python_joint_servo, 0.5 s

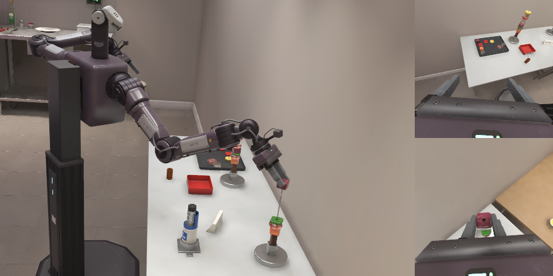R joints 12 52 70 70 -33 -74 -152, 282 -899 310, 25 -67 -70, -94 -35 1, 32. L joints 72 115 -54 130 -50 38 -99, 397 308 374, 47 -57 -67, -77 -63 0, 110. Torso joints 756. Base. Camera -775 -1714 950, 61 70 -37, 78 -62 10
right.servo_j([0.213, 0.900, 1.221, 1.221, -0.567, -1.298, -2.651])
right.gripper.move(0.032)
left.servo_j([1.264, 2.004, -0.935, 2.270, -0.881, 0.663, -1.736])
left.gripper.move(0.110)
torso.move(0.756)
base.move(0.000, 0.000, 0.000)

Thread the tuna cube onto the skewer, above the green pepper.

right.servo_j([0.039, 0.791, 1.202, 1.186, -0.485, -1.085, -2.616])
right.gripper.move(0.031)
